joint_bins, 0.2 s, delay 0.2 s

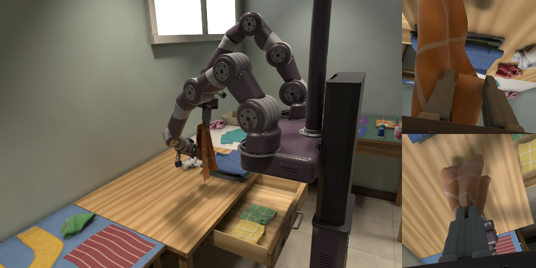R joints -11 22 8 112 11 33 -74, 432 -92 1129, 7 12 -99, -97 25 -3, 3. L joints -10 36 69 42 68 51 -136, 469 -46 972, -2 -73 -68, 100 -3 0, 36. Torso joints 852. Base. Camera -225 917 1485, 53 -78 -32, -84 -54 -7

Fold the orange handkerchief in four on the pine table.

128 128 128 128 128 128 128 0 128 128 128 128 128 128 128 98 128 128 128 128
